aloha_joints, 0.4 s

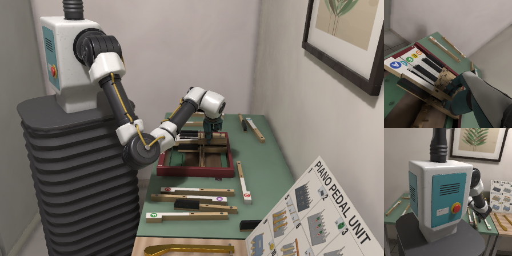R joints -1 38 124 60 -79 -29, 397 -262 69, 4 0 -100, 61 79 2, 7, tips 15 35 125, 24 57 126, 6 58 125, -10 42 56, -22 42 51. Torso joints 354. Base. Camera -349 -1190 665, 53 74 -42, 82 -57 2
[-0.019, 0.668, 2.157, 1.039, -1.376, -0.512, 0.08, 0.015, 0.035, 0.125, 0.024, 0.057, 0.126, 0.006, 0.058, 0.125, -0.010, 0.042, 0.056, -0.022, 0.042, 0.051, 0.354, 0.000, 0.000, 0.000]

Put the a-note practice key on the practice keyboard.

[-0.044, 0.644, 2.169, 0.984, -1.357, -0.538, 0.00, 0.017, 0.051, 0.119, 0.022, 0.048, 0.123, 0.006, 0.051, 0.122, -0.011, 0.041, 0.057, -0.021, 0.041, 0.052, 0.354, 0.000, 0.000, 0.000]
